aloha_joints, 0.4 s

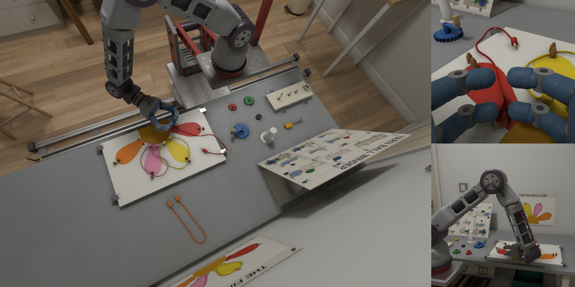R joints 86 47 113 55 83 -73, 537 -366 63, 78 55 -31, 58 -82 0, 9, tips 18 -14 131, 18 11 130, -18 12 130, -18 -13 130. Torso joints 341. Base. Camera 891 -418 790, -27 22 -94, 42 90 9
[1.496, 0.827, 1.965, 0.964, 1.452, -1.271, 0.07, 0.018, -0.014, 0.131, 0.018, 0.011, 0.130, -0.018, 0.012, 0.130, -0.018, -0.013, 0.130, 0.341, 0.000, 0.000, 0.000]

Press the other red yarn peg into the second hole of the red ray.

[1.362, 0.611, 2.076, 0.961, 1.215, -1.132, 0.26, 0.018, -0.024, 0.131, 0.018, 0.023, 0.131, -0.018, 0.024, 0.131, -0.018, -0.025, 0.131, 0.341, 0.000, 0.000, 0.000]
